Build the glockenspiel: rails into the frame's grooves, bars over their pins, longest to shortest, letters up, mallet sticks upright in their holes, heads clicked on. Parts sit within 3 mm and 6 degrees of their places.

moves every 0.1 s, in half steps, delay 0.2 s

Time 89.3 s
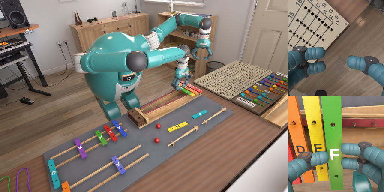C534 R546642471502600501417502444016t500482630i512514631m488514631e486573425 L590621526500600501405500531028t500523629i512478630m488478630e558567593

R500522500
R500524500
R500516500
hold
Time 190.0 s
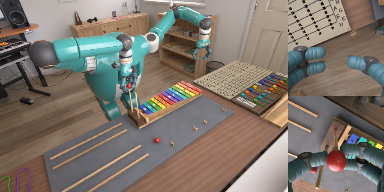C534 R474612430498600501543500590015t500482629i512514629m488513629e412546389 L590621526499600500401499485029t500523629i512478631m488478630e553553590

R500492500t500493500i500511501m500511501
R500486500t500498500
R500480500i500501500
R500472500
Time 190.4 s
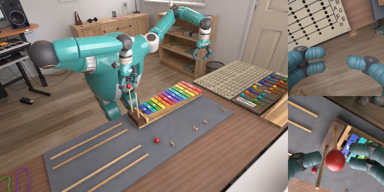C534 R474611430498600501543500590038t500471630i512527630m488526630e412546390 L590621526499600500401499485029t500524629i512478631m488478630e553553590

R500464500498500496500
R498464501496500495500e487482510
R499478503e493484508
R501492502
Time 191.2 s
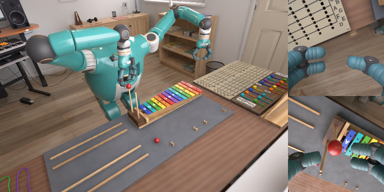C534 R474603430500600499543500590040t500471630i512528630m488527630e410542392 L590621526499600500401499485029t500524629i512478631m488478630e553553590

R498534496
R499524498t500503500i500495500m500495500
Ri500495500m500495500
Rt500502500i500495500m500495500
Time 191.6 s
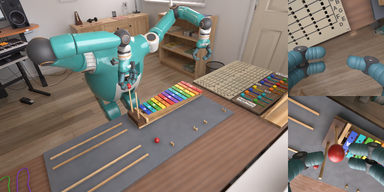C534 R474608430500600499543501590031t500476629i512524630m488523630e410544391 L590621526499600500401499485029t500524629i512478631m488478630e553553590

R500500500t500503500i500495500m500495500
Rt500503500i500495500m500495500
Rt500504500i500495500m500495500
Rt500504499i500495500m500495500
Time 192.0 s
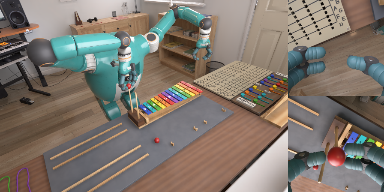C534 R473609430500600499543501590024t500478630i512519630m488519630e410545390 L590621526499600500401499485029t500523629i512478631m488478630e553553590

Rt500499499i500495500m500501500
Rt500504497i500497498m500497498
Rt500510495i500494496m500493496
R499500498t500513493i500493495m500491495
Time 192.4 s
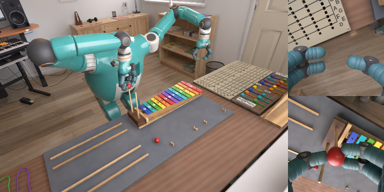C534 R473609430500600499543500590017t500480630i512514631m488515631e410545390 L590621526499600500401499485029t500524629i512478631m488478630e553553590

Rt500509496i500494497m500493497
R499500498t500509496i500492497m500492497
hold
Rt500510495
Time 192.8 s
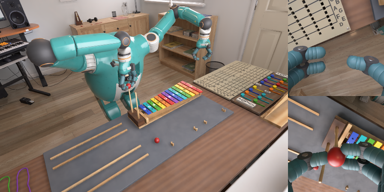C534 R473609430500600499543500590015t500482629i512514630m488514630e410545390 L590621526499600500401499485029t500524629i512478631m488478630e553553590

hold
Ri500491496m500491496
R500502500
R500510500t500511494i500491495
R500518500i500490495
R500520500t500512494m500490495
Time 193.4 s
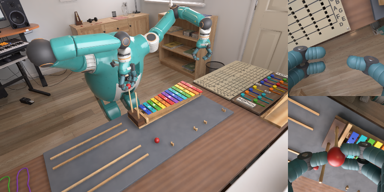C534 R473609429501600499543500590015t500482629i512514630m488514630e410545390 L590621526499600500401499485029t500524629i512478631m488478630e553553590

R499522498t500512495i500489495m500489495
R499518498
hold
R497508499t500512495
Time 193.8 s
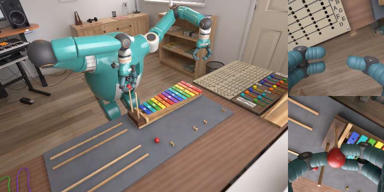C534 R474611430501600499543500590014t500482627i512514629m488513629e410546390 L590621526499600500401499485029t500524629i512478631m488478630e553553590

R497502499
R497500499
hold
hold
hold
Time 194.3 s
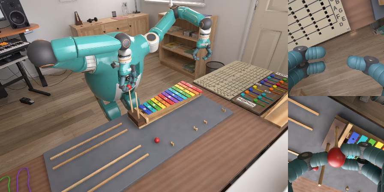C534 R473611429501600499543500590014t500482628i512514630m488513630e410546390 L590622526499600500401499485029t500524629i512478631m488478630e554553590

R500504500t500507497i500494498m500494498
Rt500500501i500499500m500499500
Rt500498500i500501500m500501500
R500502500t500497500i500503500m500503500
R500498500t500497500i500504500m500504500
R500490500t500493500i500510500m500510500
R498480501t500491501i500511500m500512500
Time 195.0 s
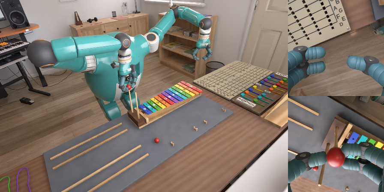C534 R474611429500600499543500590019t500479629i512516630m488515630e410546390 L590621526499600500401499485029t500524629i512478631m488478630e553553590

R498470501t500494501m500509500
R500460500
R504454494500502500500
R518462474500506500500e499488507
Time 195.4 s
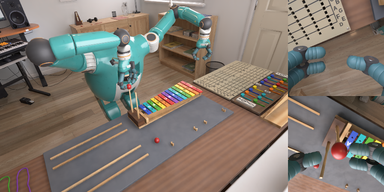C534 R473606430501600499543500590038t500472629i512526630m488526630e409544390 L590621526499600500401499485029t500524629i512478631m488478630e553553590

R533484453500512500500
R544524439500516500500i500500501
R551558430500520500500
R554578422500524500500
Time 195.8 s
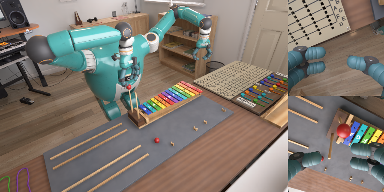C534 R478600422501600499549500587039t500471630i512527630m488527630e409543391 L590621526499600500401500485029t500524629i512478631m488478630e553553590

R555586421499526498500
R557590420497528499500e542536485
R555590421497528499500e545536488
R552586427499524498500e546538489
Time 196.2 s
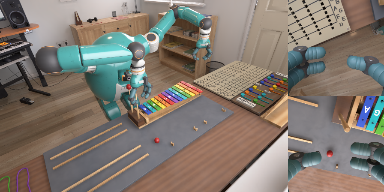C534 R490617406500600500564500577039t500471630i512527631m488527630e416551387 L590621526499600500401500485029t500524629i512478631m488478630e553553590

R545584437499522498500e541542489
R536580450499520498500
R527578463499516498500
R518572474497512499500
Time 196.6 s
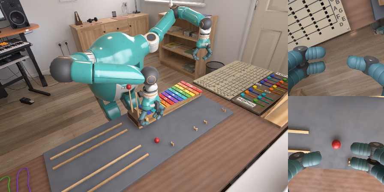C534 R500636391499600500576500564039t500471630i512527631m488527630e426559385 L590621526500600500401500485029t500524629i512478631m488478630e553553590

R512564483497510499500
R506552493499508498500
R502542499
R500524500
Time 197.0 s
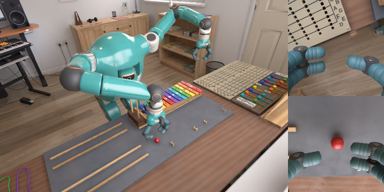C534 R503651386500600499582501557039t500471630i512527631m488527630e432567383 L590621526499600500401499485029t500524629i512478631m488478630e553553590

hold
hold
hold
R501514502t500505500i500495500m500496501
R502528504
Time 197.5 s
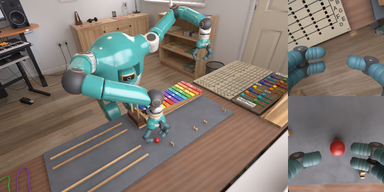C534 R503655386500600499582500557039t500471630i512527631m488527630e433570383 L590621526499600500401499485029t500523629i512478631m488478630e553553590

R502530504i500495500m500495501
R501520502t500503500i500495500m500495500
R500510500i500495500m500494500
Rt500502500i500495500m500494500
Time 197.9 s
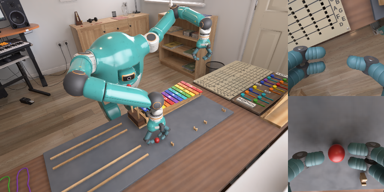C534 R504659386500600499582500557030t500476630i512523631m488524631e434573383 L590621526499600500401499485029t500524629i512478631m488478630e553553590

Rt500503500i500495500m500495500
Rt500504500i500495500m500494500
Rt500504500i500495500m500494500
Rt500499500i500494500m500494500
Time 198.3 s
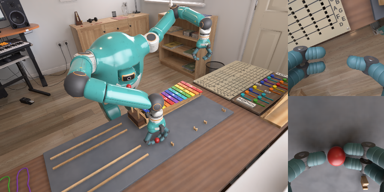C534 R504661386500600499582500557022t500478630i512518631m488517631e434573383 L590621526499600500401499485029t500524629i512478631m488478630e553553590

Rt500502498i500498498m500498498
R500498500t500508495i500494496m500495496
R498482501t500514492i500492494m500492494
R497464499t500514492i500491494m500491494
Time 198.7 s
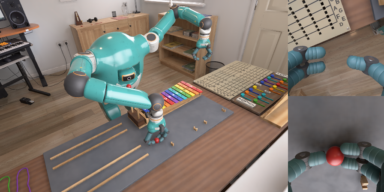C534 R504660386500600499582500557018t500478630i512514631m488513632e434573383 L590621526499600500401499485029t500523629i512478631m488478630e553553590

R497448499500498500500t500514493i500489495m500489494e486466504
R493438499500496500500t500513494
R490428498502494499500
R487420500503492501500m500488494
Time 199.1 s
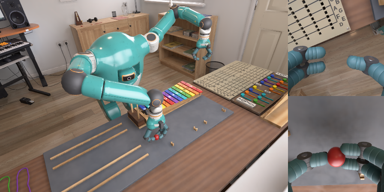C534 R503654386500600499582500557015t500482628i512514630m488513630e433569383 L590621526499600500401499485029t500524629i512478631m488478630e553553590

R482408509503490501500
R476402520503488501500
R468402540503486501500
R461406558502486499500
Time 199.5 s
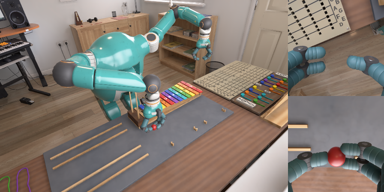C534 R500636387501600500579499562014t500482628i512514630m488513630e427561384 L590621526499600500401499485029t500523629i512478631m488478630e553553590

R459418568502486499500e463456515
R462430569503488501500
R465442565503490501500
R468450559503490501500
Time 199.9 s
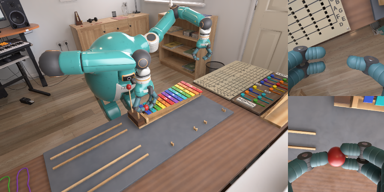C534 R493616398502600501572498570014t500482628i512514630m488513631e418552386 L590621526499600500401499485029t500524629i512478631m488478630e553553590

R471458551503492501500
R475466545
R481480535501498502500
R486494527501496502500t500512495i500488494
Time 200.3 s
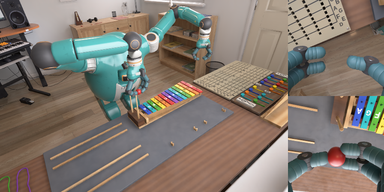C534 R486604411501600502567497575014t500482628i512514630m488513631e413547389 L590621526499600500401499485029t500524629i512478631m488478630e554553590

R493500514
hold
R500500500
hold
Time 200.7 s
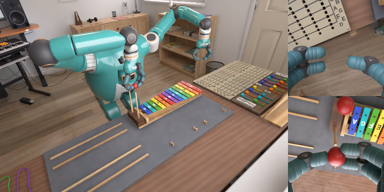C534 R483602417501600503565497576014t500482628i512514631m488513631e411545390 L590621526499600500401499485029t500524629i512478631m488478630e554553590

R500502500
R500512500502500499500
R499524498
R499526498502500499500
R500522500
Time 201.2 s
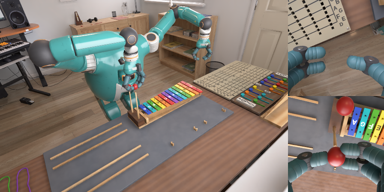C534 R483604417501600504565497576015t500482629i512514631m488513631e411546390 L590621526499600500401499485029t500524629i512478631m488478630e554553590

R500516500
R500514500
R500512500
R500514500
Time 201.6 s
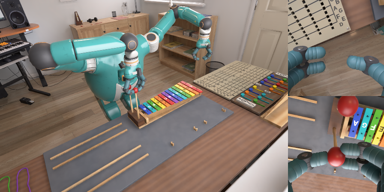C534 R483608417501600504565496576014t500482629i512514631m488513631e411548389 L590621526499600500401499485029t500524629i512478631m488478630e553553590

hold
hold
hold
R499512498
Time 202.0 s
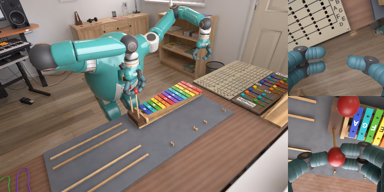C534 R483609417502600504565496576014t500482628i512514630m488513630e411548388 L590621526499600500401500485029t500524629i512478631m488478630e553553590

R499518498
R497522499e500502500
R497524499e503500501
R500518500
hold
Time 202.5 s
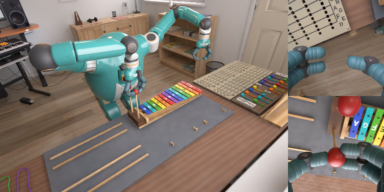C534 R483611417502600504565496576014t500482628i512514630m488513630e411548388 L589622526499600500401499485029t500524629i512478631m488478630e554553590

R497510499t500513494
R497502499
R497502499
hold
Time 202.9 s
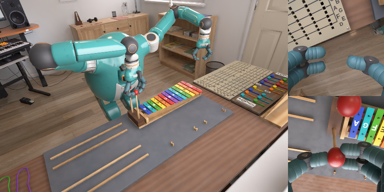C534 R483611417502600504565496576014t500482628i512514630m488513630e411548388 L590622526499600500401499485029t500524629i512478631m488478630e553553590

hold
Rt500507497i500494497m500494497
Rt500500499i500499500m500499500
Rt500498500i500501500m500501500
R500502500t500497500i500503500m500503500
R500496500t500497500i500504500m500504500
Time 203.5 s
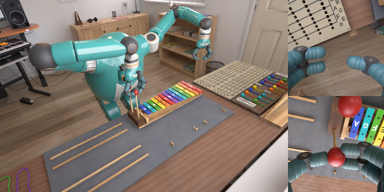C534 R483611417502600504565496576016t500481628i512514631m488514631e411548388 L590621526499600500401499485029t500524629i512478631m488478630e553553590

R500490500t500493501i500510500m500511500
R500480500t500486503i500517500m500517500
R497472499t500490502i500513500m500513500
R488466493500498500500
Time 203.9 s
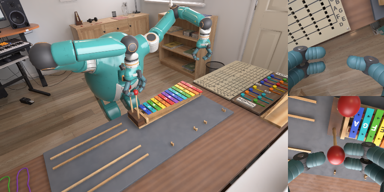C534 R483609417501600504565496576028t500476629i512521631m488520631e411548389 L590621526499600500401499485029t500524629i512478631m488478630e553553590

R473462486500494500500t500499500
R450468475500482500500
R431476466500470500500t500501500
R412482455498456501500t500501499
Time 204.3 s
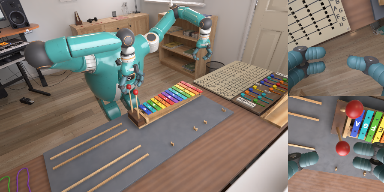C534 R479602414501600504562496578047t500467630i512531631m488531631e408546390 L590621526499600500401499485029t500524629i512478631m488478630e553553590

R398486448498444501500
R389488444498434501500
R387488443496428502500
R390488446496428500500
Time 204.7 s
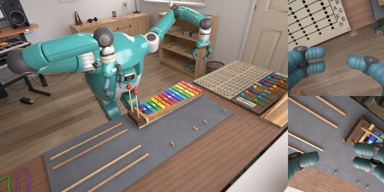C534 R458598404500600503531497595046t500468629i512531631m488531631e388552391 L590621526499600500401499485029t500523629i512478631m488478630e553553590

R398488448497434499500
R409490452498444501500
R420492456498454501500
R429496463498464501500e457526531
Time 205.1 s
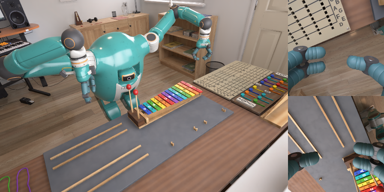C534 R435595393500600501481499598046t500468629i512531631m488531631e367560400 L590621526499600500401499485029t500523629i512478631m488478630e553553590

R441500468498472501500e465526525
R456506477497480499500
R470512483500488500500
R485510492500494500500
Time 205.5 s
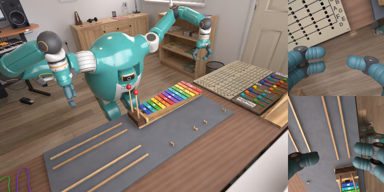C534 R422594386500600500459500591046t500468629i512531631m488531631e357566407 L590621526499600500401499485029t500524629i512478631m488478630e553553590

hold
R500500500
hold
hold
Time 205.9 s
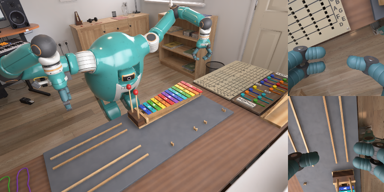C534 R417596384500600500454500589046t500468629i512531631m488531631e354568410 L590621526499600500401500485029t500524629i512478631m488478630e553553590

hold
hold
hold
hold
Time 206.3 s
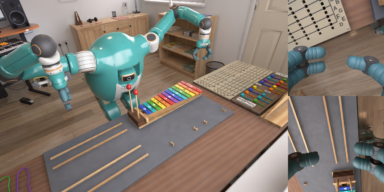C534 R417596384500600499454501589046t500468629i512531631m488531631e354568410 L590621526499600500401499485029t500524629i512478631m488478630e553553590

hold
hold
hold
hold
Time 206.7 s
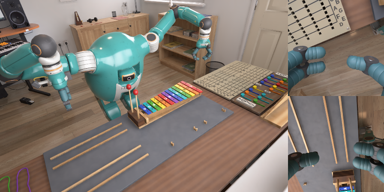C534 R417596384500600499454500589046t500468629i512531631m488531631e354568410 L590621526499600500401499485029t500524629i512478631m488478630e553553590

done
